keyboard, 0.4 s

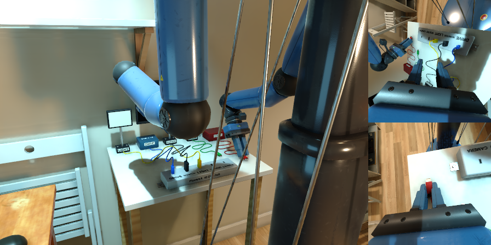R 235 443 904, 22 82 -52, -91 -2 -41, 16. L -42 278 781, 57 79 23, -73 61 -30, 36. Base. Camera 1225, 0 33 95, 100 0 0

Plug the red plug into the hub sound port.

R> a23 r23 s12 i3 q12 j17 x16
